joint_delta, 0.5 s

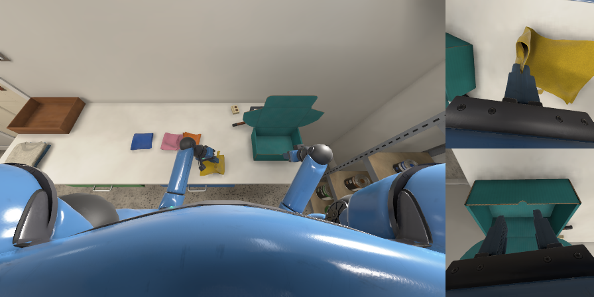R joints 29 -10 130 12 -98 -35, 405 -342 190, 41 0 -91, -16 99 -7, 44. L joints -9 -2 100 32 -92 12, 417 38 87, 0 -54 -84, 0 84 -54, 3. Torso joints 786. Base. Head 0 63. Camera 94 0 872, 46 0 -89, 0 -100 0

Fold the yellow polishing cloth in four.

L603497430584505376502 B500500500
